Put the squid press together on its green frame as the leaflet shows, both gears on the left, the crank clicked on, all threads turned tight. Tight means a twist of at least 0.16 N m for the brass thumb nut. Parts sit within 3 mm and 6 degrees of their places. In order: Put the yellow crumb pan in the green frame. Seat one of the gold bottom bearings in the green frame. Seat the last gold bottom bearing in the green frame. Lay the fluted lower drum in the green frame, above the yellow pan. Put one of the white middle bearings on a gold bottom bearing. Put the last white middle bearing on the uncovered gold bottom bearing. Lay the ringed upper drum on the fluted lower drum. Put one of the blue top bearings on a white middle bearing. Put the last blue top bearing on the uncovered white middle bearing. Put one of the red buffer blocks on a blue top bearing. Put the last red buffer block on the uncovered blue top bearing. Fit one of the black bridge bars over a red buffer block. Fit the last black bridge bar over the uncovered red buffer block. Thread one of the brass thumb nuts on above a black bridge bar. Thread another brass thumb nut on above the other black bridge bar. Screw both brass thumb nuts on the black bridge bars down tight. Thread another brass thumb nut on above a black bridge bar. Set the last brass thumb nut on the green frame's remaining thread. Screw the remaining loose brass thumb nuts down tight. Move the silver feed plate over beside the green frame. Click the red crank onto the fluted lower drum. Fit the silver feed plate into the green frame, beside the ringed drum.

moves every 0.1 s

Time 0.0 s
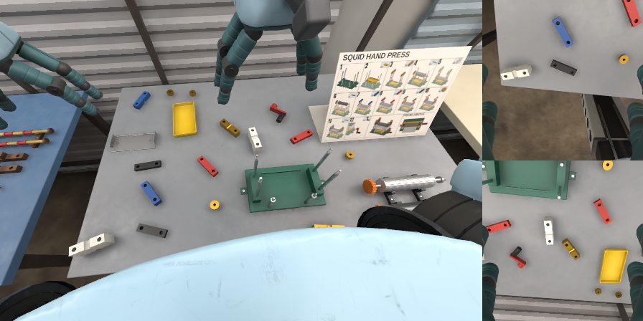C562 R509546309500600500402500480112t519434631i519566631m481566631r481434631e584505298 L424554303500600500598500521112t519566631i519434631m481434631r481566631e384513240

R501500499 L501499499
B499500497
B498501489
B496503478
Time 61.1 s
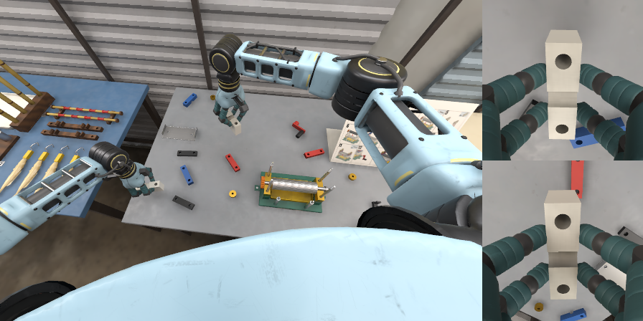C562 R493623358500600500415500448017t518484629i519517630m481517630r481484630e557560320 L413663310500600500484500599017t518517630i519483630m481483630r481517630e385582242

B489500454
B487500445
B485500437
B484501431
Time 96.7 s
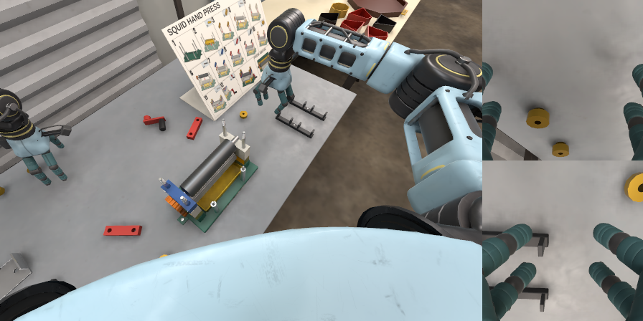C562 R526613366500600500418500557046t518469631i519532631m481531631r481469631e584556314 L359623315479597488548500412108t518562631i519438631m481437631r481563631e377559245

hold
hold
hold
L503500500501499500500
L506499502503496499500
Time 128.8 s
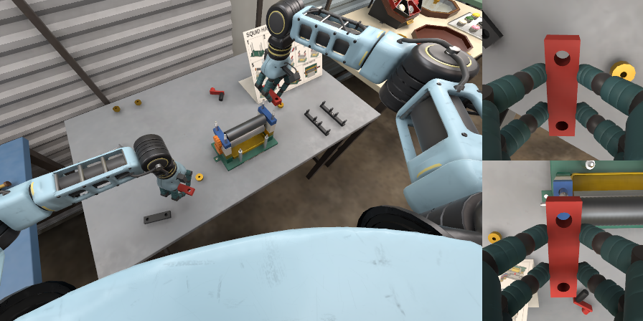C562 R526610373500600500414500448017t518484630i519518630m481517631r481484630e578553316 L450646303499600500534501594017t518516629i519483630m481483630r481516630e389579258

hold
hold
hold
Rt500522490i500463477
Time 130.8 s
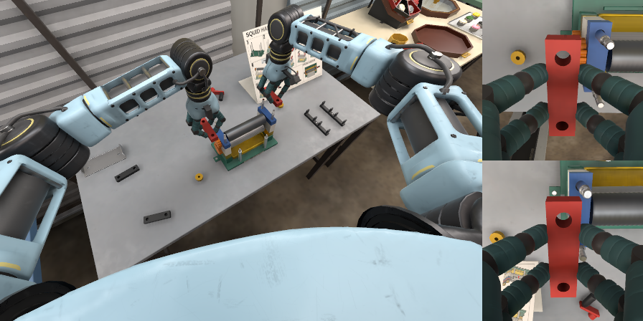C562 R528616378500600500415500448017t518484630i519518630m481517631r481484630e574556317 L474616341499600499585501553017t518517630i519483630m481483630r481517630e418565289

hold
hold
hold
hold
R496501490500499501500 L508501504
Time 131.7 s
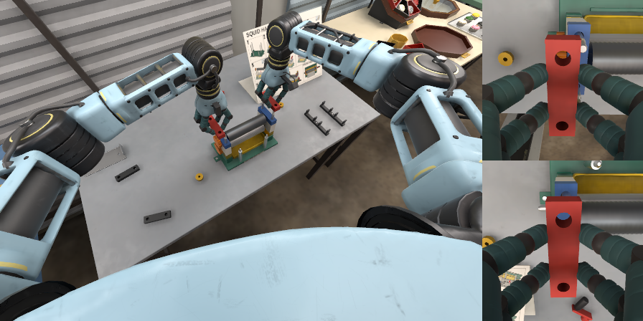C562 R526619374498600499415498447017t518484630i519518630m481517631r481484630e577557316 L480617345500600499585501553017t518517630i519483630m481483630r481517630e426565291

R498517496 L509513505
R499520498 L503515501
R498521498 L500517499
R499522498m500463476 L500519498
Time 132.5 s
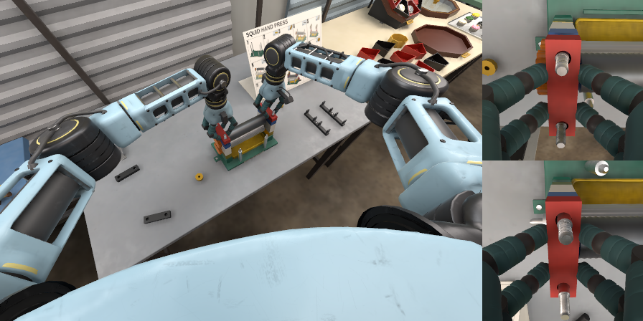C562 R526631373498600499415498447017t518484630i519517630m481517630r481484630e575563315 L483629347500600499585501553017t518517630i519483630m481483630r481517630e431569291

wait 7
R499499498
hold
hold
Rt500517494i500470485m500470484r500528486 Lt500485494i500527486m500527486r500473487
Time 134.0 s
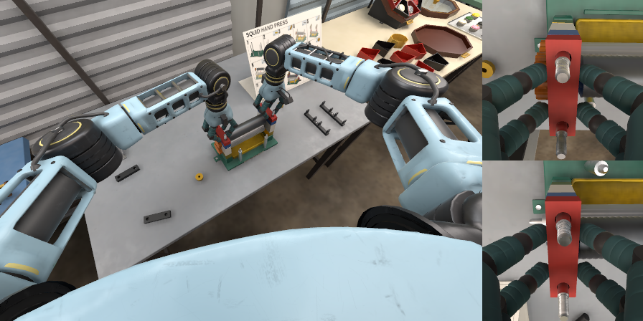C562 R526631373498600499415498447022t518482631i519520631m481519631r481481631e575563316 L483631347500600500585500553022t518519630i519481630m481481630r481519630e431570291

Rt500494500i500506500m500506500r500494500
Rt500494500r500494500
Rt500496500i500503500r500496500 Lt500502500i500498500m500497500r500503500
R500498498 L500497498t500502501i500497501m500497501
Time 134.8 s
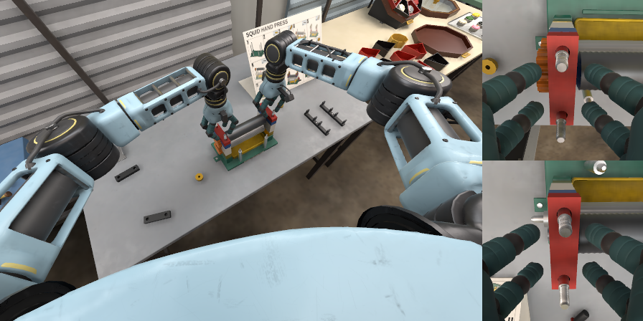C562 R526627373498600499416498447034t518475631i519525631m481525631r481475631e576561315 L483625347500600500584500554033t518525631i519476631m481476631r481525631e430567291

R500485498e500492501 L496430491500495500500r500501500
R499491498e497495502 L493422484500490500500t500502500i500498500m500498500r500502500
Re497496501 L487422473500485500500r500501500e476467500
L480429462499482500500t500501500i500498500m500498500r500501500e465460494
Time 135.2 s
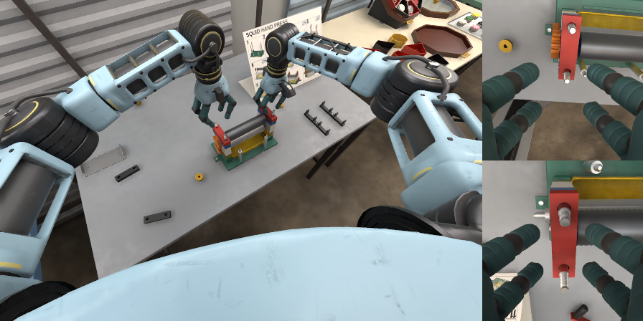C562 R526624373498600499415498447034t518475631i519525631m481525631r481475631e576559316 L481602343500600501579499561036t518527631i519474631m481474631r481526631e424558292

Re497499501 L470446447499479500500m500499500r500501500e451458485
L463466436498477500500t500501500m500498500r500501500e443470476
L457491430498475500500m500499500r500501500
L453511429497473500500t500502500i500499500m500498500r500502500
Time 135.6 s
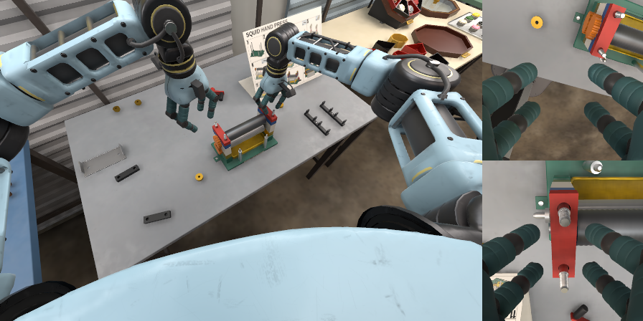C562 R526624373498600499415498447034t518475631i519525631m481525631r481475631e577559316 L471588325501600502562498578039t518527631i519473631m481472631r481527631e406548285

L452529433497472500500t500501500m500499500
L453541437497472500500t500501500i500498500m500499500
L455549442498472500500t500501500m500499500
L456555447498472500500r500501500
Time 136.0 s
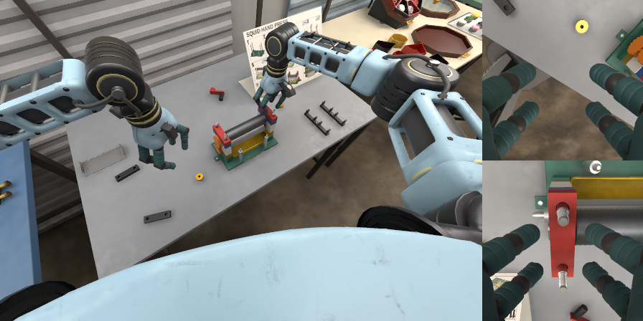C562 R526624373498600499415498447034t518475631i519525631m481525631r481475631e577559316 L458597308501600502539498592041t518528631i519472631m481472631r481529631e389554270

L457560451498472500500t500501500m500499500
L457564456498473500500t500501500i500499500m500498500r500502500
L459566461499474500500t500501500
L460569466499476501500t500502500i500498500
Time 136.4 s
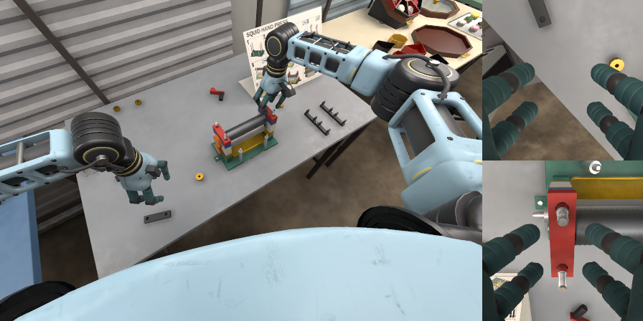C562 R526624374498600499415498447034t518475631i519525631m481525631r481475631e577559316 L442620292501600500505499600043t518530631i519470631m481470631r481530631e378560249

L462571472499478501500r500501500
L464571478500480501500
L469564484500484500500
L475554489501488500500e500506488
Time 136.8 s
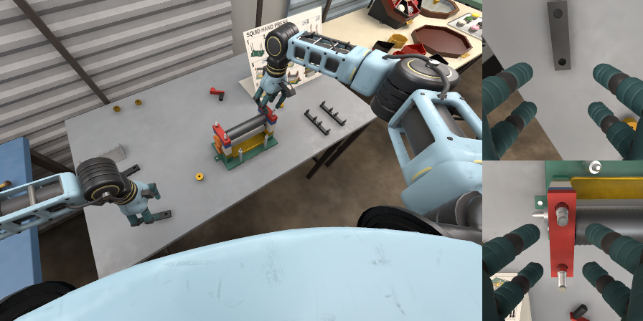C562 R526624374498600499415498447034t518475631i519525631m481525631r481475631e577559316 L430643284501600500482501598046t518531631i519469631m481469631r481531631e376563237

L484535494501492501500
hold
L498506499
hold
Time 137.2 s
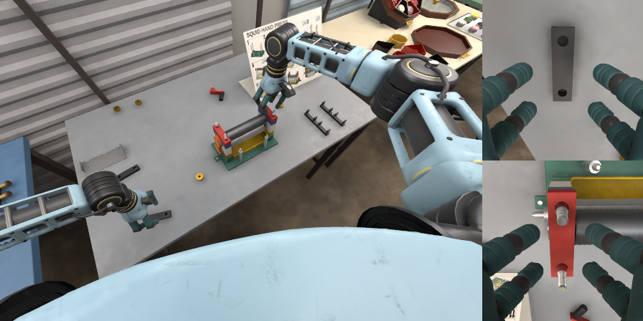C562 R526624374498600499415498447034t518475631i519525631m481525631r481475631e577559316 L426652283500600500475500597046t518531631i519469631m481469631r481531631e376564236

L501500499500500500500
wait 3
R502500499 L501499500
hold
hold
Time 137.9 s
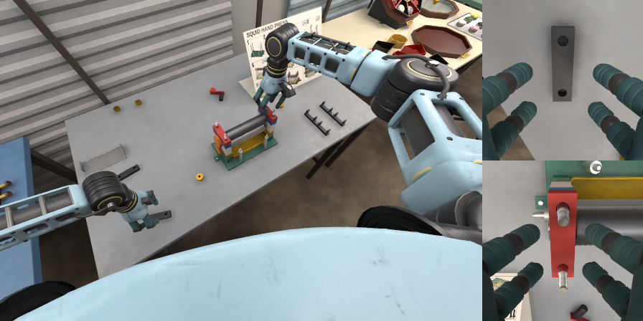C562 R526624374498600499415498447034t518475631i519525631m481525631r481475631e577559316 L426652283500600500475500597046t518531631i519469631m481469631r481531631e376564236

R501499499 L501499499
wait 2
L501508499t500498500i500503500m500504500r500496500
L501518499t500492499i500511498m500512498r500488498
L501527499t500495499i500507499m500507499r500493499
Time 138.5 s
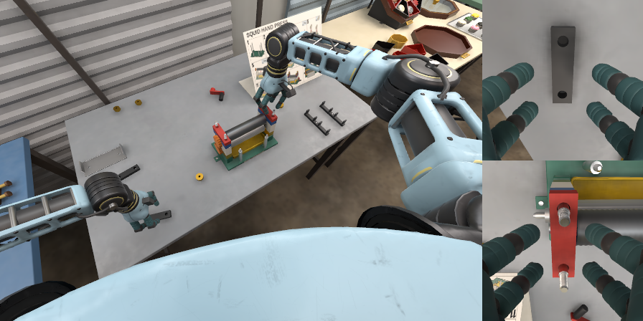C562 R526624374498600499415498447034t518475631i519525631m481525631r481475631e577559316 L426653283500600500475500597044t518530631i519470631m481471631r481529631e376565237

L501530499t500487497i500519495m500518495r500481495
L501528499t500498500i500503500m500503500r500497500
L501523498t500502502i500496502m500495502r500505502
L501515498t500506502r500510503
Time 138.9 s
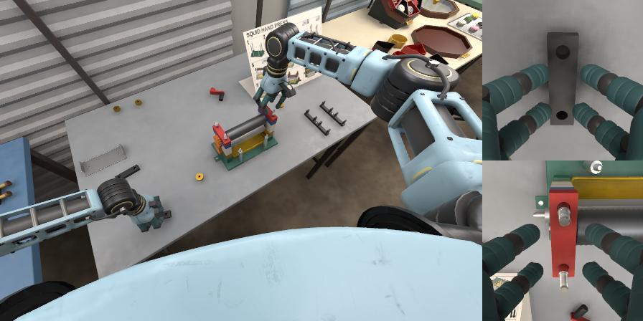C562 R526624374498600499415498447034t518475631i519525631m481525631r481475631e577559316 L427663283500600500475500597026t518523630i519481629m481481629r481518630e378569239

hold
L501502499
Lt500494500i500506500m500506500r500495500
Lt500488500i500511500m500511500r500489500
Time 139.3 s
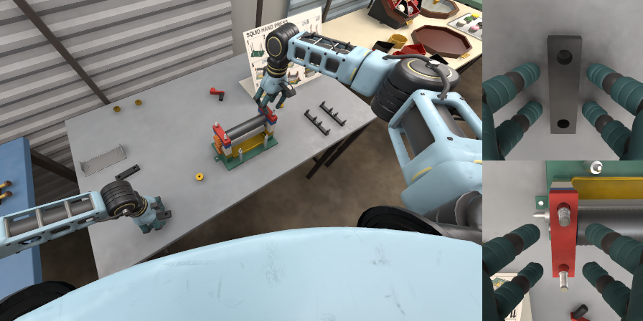C562 R526624374498600499415498447034t518475631i519525631m481525631r481475631e577559316 L427665283500600500475500597034t518525631i519475631m481475631r481525631e378570239

Lt500494498i500510497m500510497r500489497
Lt500485494i500524490m500524490r500475490
Lt500478489i500534481m500534481r500466481
Lt500476489i500535480m500536479r500464479
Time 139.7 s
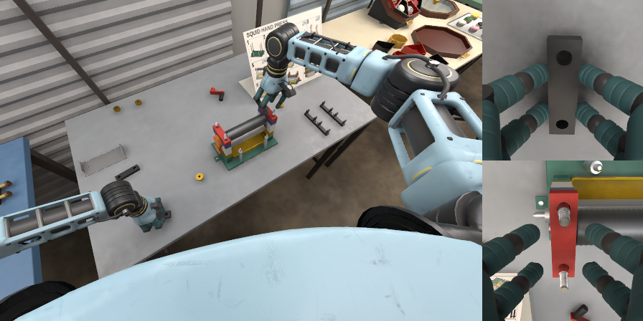C562 R526624374498600499415498447034t518475631i519525631m481525631r481475631e577559316 L427665283500600500475500597018t518517630i519484630m481483630r481517630e378570239

hold
hold
L501489499500501500500
L502477502500503500500r500464478
L510461511500509500500
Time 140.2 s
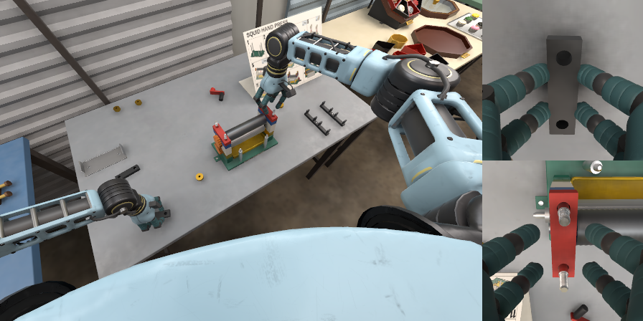C562 R526624374498600499415498447034t518475631i519525631m481525631r481475631e577559316 L427662283500600500476500597017t518517630i519484630m481483630r481517630e378569239

L518450521500516500500
L529445534500524500500e506492533
L537445544500531500500
L543447551500536501500
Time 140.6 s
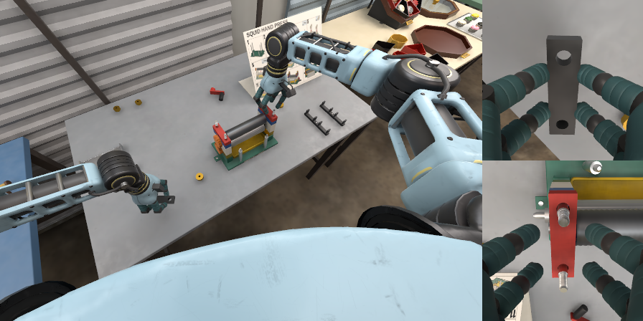C562 R526624374498600499415498447034t518475631i519525631m481525631r481475631e577559316 L436644295500600500504500600017t518517630i519484630m481483630r481517630e379566247

L546450554500538501500
L547453556500540500500
L548455557500541500500
L549458558500540500500
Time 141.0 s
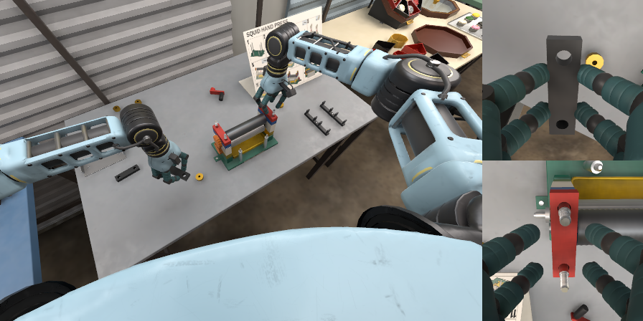C562 R526624374498600499415498447034t518475631i519525631m481525631r481475631e577559316 L451629313500600500547501588017t518517630i519484630m481483630r481517630e388565266

L550460559501539500500
L551464559501536499500
L550469557501532499500
L543479550501525500500
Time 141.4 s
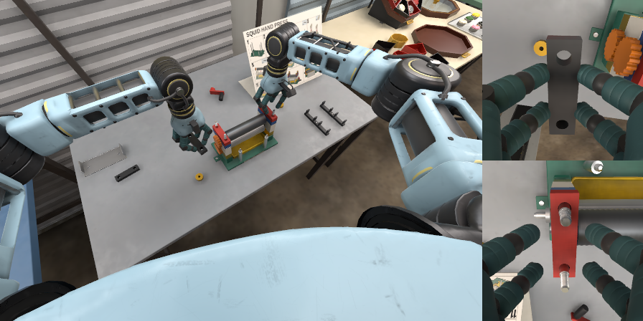C562 R526624373498600499415498447034t518475631i519525631m481525631r481475631e577559316 L465619330500600499575501566017t518517630i519484630m481483630r481517630e405560283

L535487541502518500500
L522494525502511500500
hold
hold
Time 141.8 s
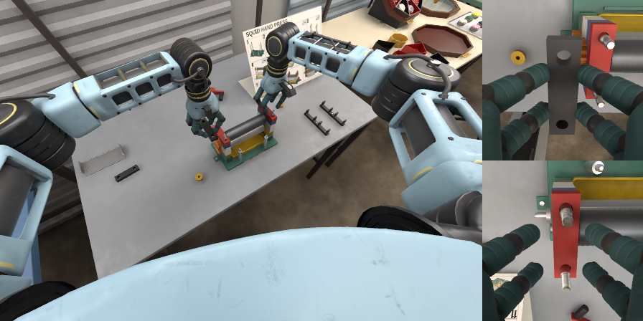C562 R526624373498600499415498447034t518475631i519525631m481525631r481475631e577559316 L474616341500600499585501553017t518517630i519484630m481483630r481517630e417558290

L499500500
hold
hold
L508502505500499499500
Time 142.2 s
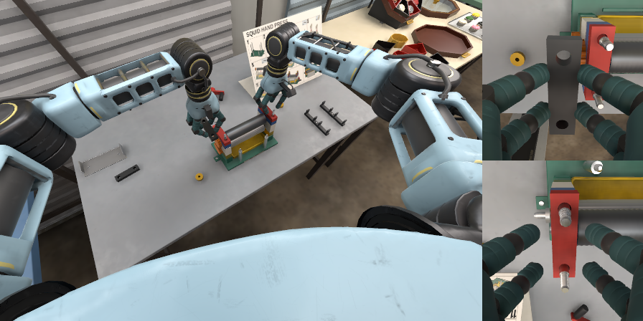C562 R526624373498600499415498447034t518475631i519525631m481525631r481475631e577559316 L474616342500600500585500553017t518517629i519484630m481483630r481517630e418558290

L516504510
L522506514499499498500
L523508514
L517511510500499499500
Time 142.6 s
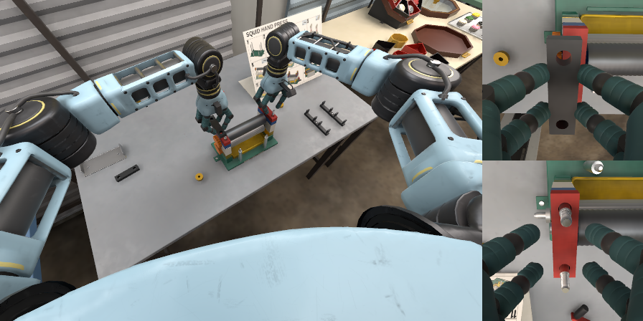C562 R526624373498600499415498447034t518475631i519525631m481525631r481475631e577559316 L481618346501600498584500554017t518517630i519484630m481483630r481517630e425559292

L509514504
L503515501
L500516499
L499516498
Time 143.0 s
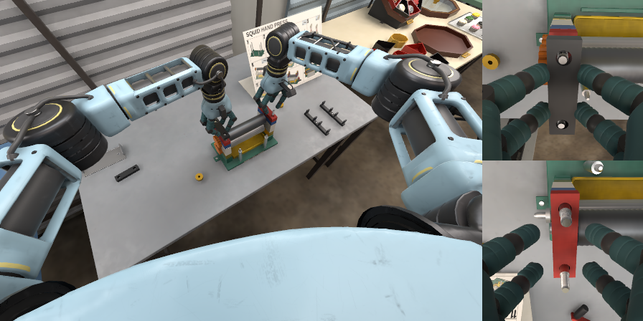C562 R526624373498600499415498447034t518475631i519525631m481525631r481475631e577559316 L483623347502600499584499554017t518517630i519484630m481483630r481517630e429561292

L499516498
L499511499
hold
hold
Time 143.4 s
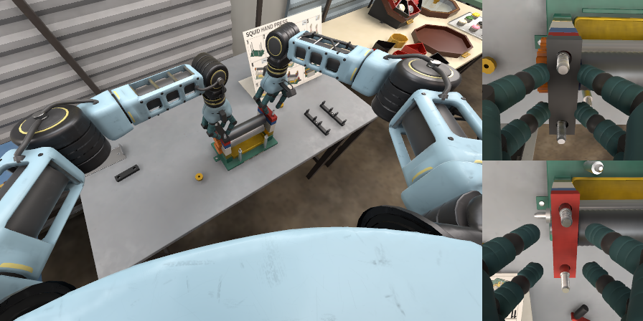C562 R526624373498600499415498447034t518475631i519525631m481525631r481475631e577559316 L483627347501600499584499554017t518517630i519484630m481483630r481517630e429563292

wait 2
L499500499t500489496i500519492m500519492r500480491
Lt500501500i500501500m500500501r500501500
Lt500502500i500498500m500498500r500502500
Lt500504500i500496500m500496500r500504500
Lt500503500i500496500r500503500
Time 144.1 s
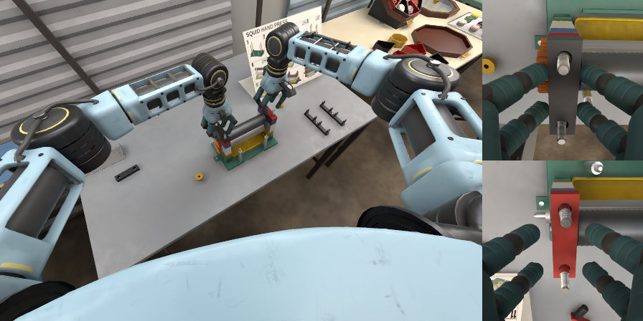C562 R526624374498600499415498447034t518475631i519525631m481525631r481475631e577559316 L482627347501600499584499554023t518520630i519481630m481481631r481520631e429563292

hold
Li500497500m500497500r500503500
Lt500502501i500497500m500497500r500503500
R499489499500499500500 L499494498m500497500
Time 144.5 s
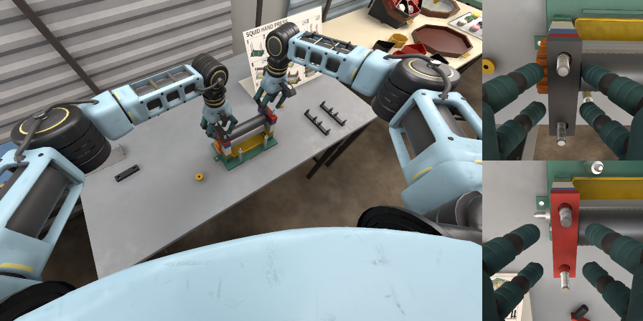C562 R526624373498600499415498447034t518475631i519525631m481525631r481475631e577559316 L483627347501600499584499554029t518522630i519478630m481478631r481523631e429563292

R497473500500497500500 L499486498t500502501i500498501r500502500
R495451501500494500500t500502500i500497500m500496500r500504500 L494474497499497500500t500502500i500498500m500498500r500502500
R492432500501491500500t500506499i500490498m500490498r500510498 L485462494499492500500
R488420496501488500500t500503499i500495499m500495499r500505499 L468462490500485500500t500502500i500498500m500498500r500502500
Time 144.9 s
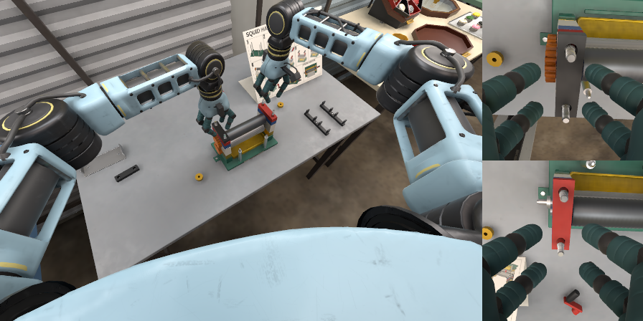C562 R525608374498600499419498441026t518478630i519521630m481520630r481480630e576554316 L480619346501600499581499558034t518525631i519475631m481475631r481525631e426560292

R483414490500486500500t500498501i500502501m500503501r500497501e489463503 L447475484500478500500
R476417478500484499500t500497501m500505501r500495501 L431492480499472500500t500502500i500498500m500498500r500502500
R468426464500483499500r500495501 L422507478499467501500
R463448448500483499500 L419516478499463501500t500502500i500498500m500498500
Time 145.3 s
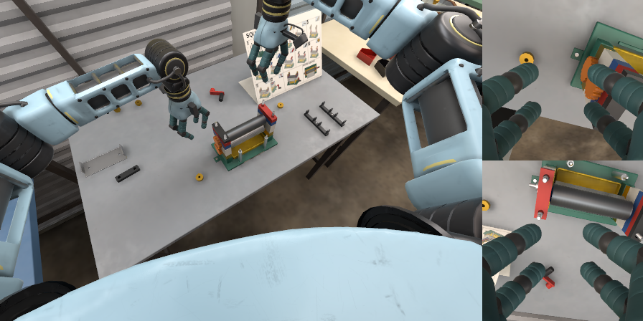C562 R517583367498600500431499428032t518476631i519524631m481524631r481476631e575544317 L459617341502600500560499580037t518527631i519473631m481473631r481527631e409559286

R460475434500482499500i500501500m500501500 L419521480499460501500r500501500
R461502426500482499500 L420525481498458501500i500498500m500498500r500502500
R463523424499481499500e498509501 L421527483499457501500
R465539427499482500500 L422529484499458501500t500502500i500498500m500498500r500502500
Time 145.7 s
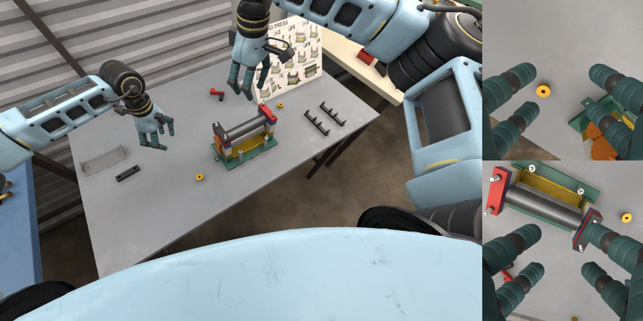C562 R504583345500600501447501415032t518476631i519524631m481524631r481476631e575543317 L433625336502600499517500599040t518528631i519472631m481472631r481529631e393561273

R467550430498482500500 L422530486499458501500
R467557435498483500500i500499500m500499500r500501500 L422531486499459501500i500498500m500498500r500502500
R466563440499483500500 L424534486499460501500
R464567448499485500500 L427537485500463502500t500502500
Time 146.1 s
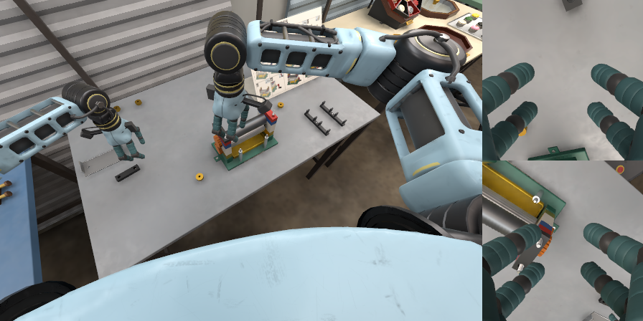C562 R493601325500600501464501407032t518476631i519524631m481524631r481476631e571550318 L408635332502600499471502596043t518530631i519470631m481470631r481530631e385564262

R461571456499486501500 L431540484500466502500
R458574467499489501500t500501500e457535499 L441541483500472502500
R455576478499492501500e452535495 L455539482500478501500
R452576490500495501500e448534491 L472531485501485501500
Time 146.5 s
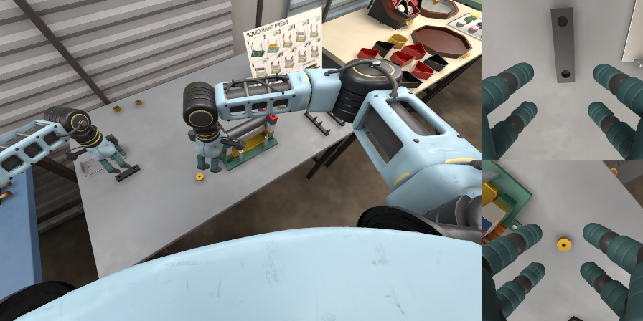C562 R479625316501600499475500403031t518477631i519524631m481523631r481477631e557561319 L390648327501600499443502582045t518531631i519470631m481470631r481530631e383567256

R450575501 L486519490
R452568509 L495508495
R457558513 L499502497500499501500
R469542512 L501499499
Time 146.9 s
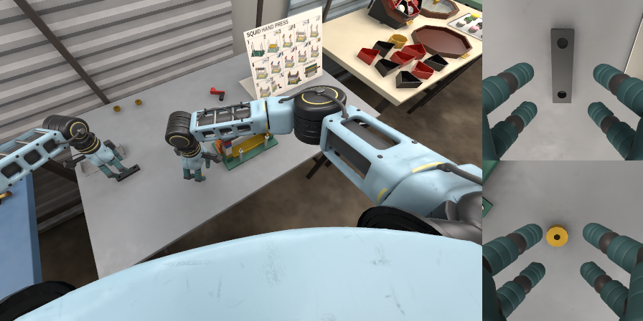C562 R464646319501600499476499403030t518477631i519524631m481523631r481477631e540571313 L387652325500600499439501579045t518531631i519470631m481470631r481530631e383568254

R482524507
R493511503
L502499499
hold
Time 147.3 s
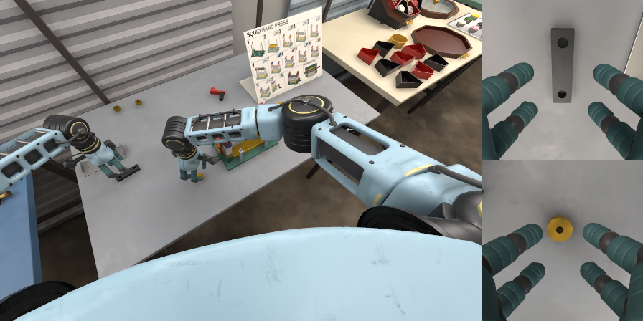C562 R461650320500600500476500403030t518477631i519524631m481523631r481477631e534574310 L388651325500600499439501579045t518531631i519470631m481470631r481530631e383568254

hold
L502508499m500501500r500499500
L502517500t500495500i500508499m500508499r500492499e506505509
L503525500t500497500i500502500m500502500r500498500
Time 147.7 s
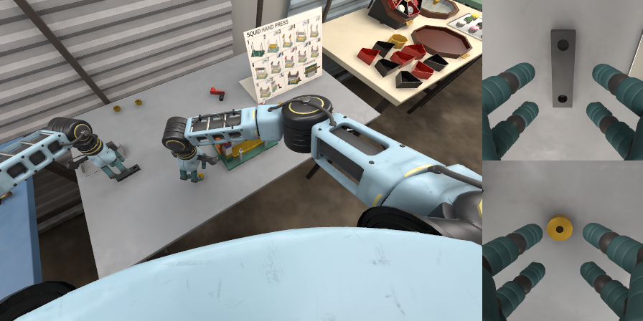C562 R461650320500600500476500403030t518477631i519524631m481523631r481477631e534574310 L388655325500600499439501579041t518529631i519472630m481473630r481527631e383569255

L503529500t500493499i500511498m500510498r500489498
L503527500501500500500t500498501i500500501m500500501r500500501
L502523499t500491498i500513497m500514497r500486497
L502514499t500500501i500497501m500497501r500503501
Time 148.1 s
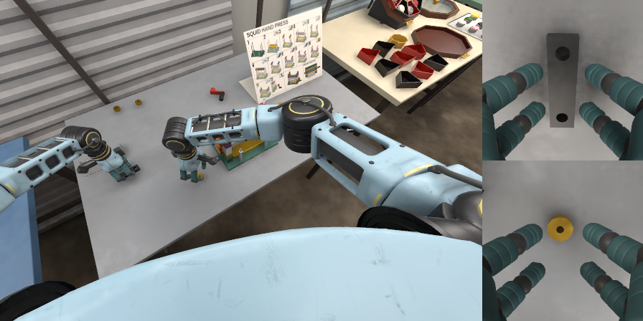C562 R461651320500600500476500403030t518477631i519524631m481523631r481477631e534574310 L388663325501600499439501579031t518525631i519477630m481477630r481523630e386573257

hold
hold
Lt500495500i500504501m500503501r500497501
Lt500496500i500503500m500503500r500497500
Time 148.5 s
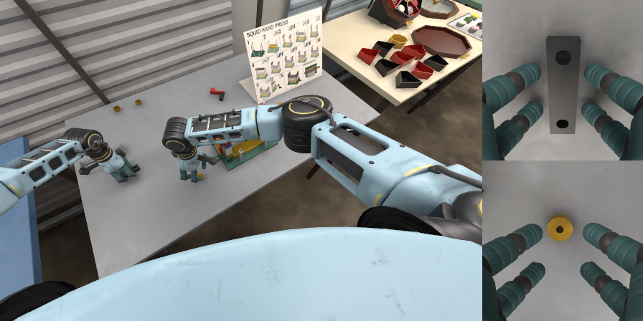C562 R461651320500600500476500403030t518477631i519524631m481523631r481477631e534574310 L388665325500600500439500579030t518523631i519477631m481477631r481523631e386573258

Lt500492498i500511497m500511497r500488497
Lt500496500i500504500m500504500r500496500
Lt500496500i500503500m500504500r500496500
L501499499t500496499i500506499m500506499r500493499
Lt500486494i500521491m500522491r500478491
Lt500478489i500534481m500534481r500466481
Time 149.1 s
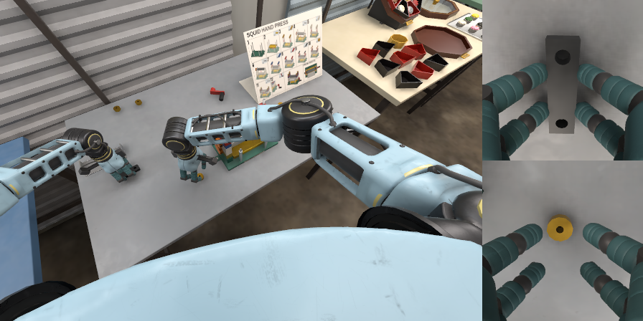C562 R461651320500600500476500403030t518477631i519524631m481523631r481477631e534574310 L388665325500600500439500579019t518517630i519482630m481482630r481517631e386573258

Lt500477488i500535479m500535479r500465479
Lr500466479
hold
Lt501479490
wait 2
R501509500i500499500m500499500r500501500 L502490499t500484492i500528485m500528485r500473485
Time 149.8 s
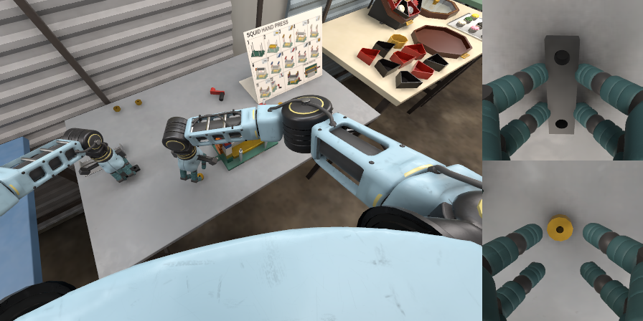C562 R461651320500600500476500403030t518477631i519524631m481523631r481477631e534574310 L388665325500600500439500579017t519516630i519483630m481483630r481516630e386573258

R500519501 L504481499t500487495i500523489m500523489r500477489
R500528501t500504499i500493498m500494499r500506499 L516469499t500489496i500520491m500520491r500481491
R500531501501500501500t500501500i500499500m500500501r500500501 L529461499t500491497i500517493m500517493r500483493
R501529500t500504499i500495499m500495499r500505499 L543459499t500492497i500515494m500515494r500485494
